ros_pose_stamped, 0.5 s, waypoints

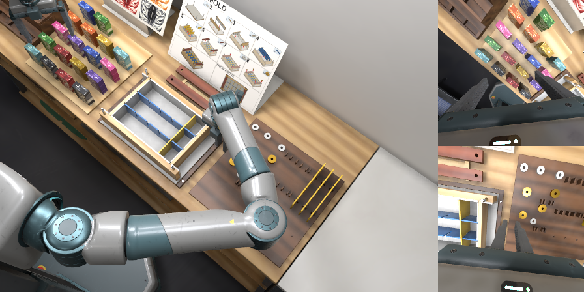R 555 -366 114, 0 1 -100, -21 -98 -1, 21. L 599 306 223, 0 0 -100, 64 -76 0, 128. Camera 45 -619 1379, 36 19 -91, 47 -88 0
right_pose: {position: {x: 0.5554, y: -0.3660, z: 0.1143}, orientation: {x: -0.995, y: 0.104, z: 0.002, w: 0.003}}
right_gripper: {position: 0.0208}
left_pose: {position: {x: 0.5986, y: 0.3061, z: 0.2229}, orientation: {x: 0.939, y: 0.343, z: -0.003, w: 0.001}}
left_gripper: {position: 0.1280}

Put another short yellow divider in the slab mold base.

right_pose: {position: {x: 0.5780, y: -0.5806, z: 0.1236}, orientation: {x: -0.995, y: 0.104, z: 0.000, w: -0.001}}
left_pose: {position: {x: 0.5986, y: 0.3057, z: 0.2229}, orientation: {x: 0.939, y: 0.343, z: -0.003, w: 0.000}}
